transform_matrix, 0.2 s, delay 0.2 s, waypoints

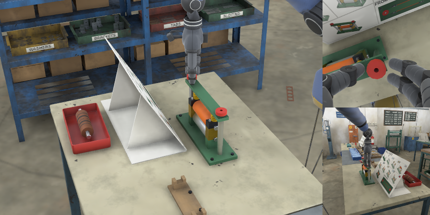R 621 -290 189, 1 0 -100, -55 -84 0, 42, tips 0 -33 176, 15 31 177, -15 32 178. Base. Camera 1438 1013 1034, -39 -75 -54, -87 48 -3
matrix: 0.836 -0.549 0.007 0.621 -0.549 -0.836 0.000 -0.290 0.006 -0.004 -1.000 0.189; gripper: 0.042; thumb: 0.000 -0.033 0.176; index: 0.015 0.031 0.177; middle: -0.015 0.032 0.178
base: 0.000 0.000 0.000

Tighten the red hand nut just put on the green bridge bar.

matrix: 0.982 0.188 0.003 0.621 0.188 -0.982 0.006 -0.290 0.004 -0.005 -1.000 0.190; gripper: 0.041; thumb: 0.000 -0.034 0.176; middle: -0.015 0.031 0.178
base: 0.000 0.000 0.001
